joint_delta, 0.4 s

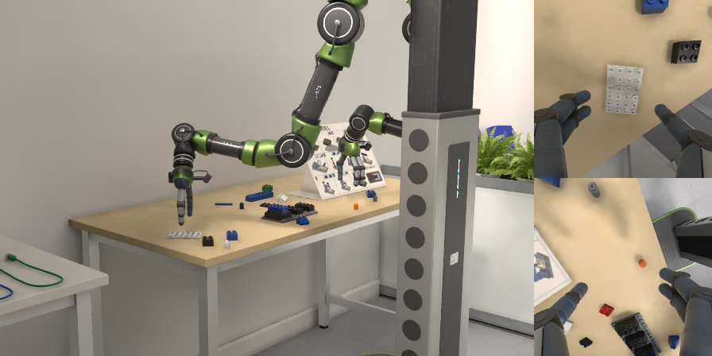R joints -21 -28 133 -26 -74 -139, 330 -176 883, 0 0 -100, -94 34 0, 98, tips 0 -58 145, 12 57 146, -12 57 146. L joints 28 14 85 -40 -107 -85, 453 492 844, 0 0 -100, -67 74 0, 88, tips 0 53 145, 12 -52 146, -12 -52 146. Torso joints 661. Base. Camera -1076 1775 1310, 67 -72 -17, -73 -68 0

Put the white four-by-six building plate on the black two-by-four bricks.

R500500500500500500499t500501500i500500500m500500500 L499496478505523514489t500495500i500506500m500505500 B500500500
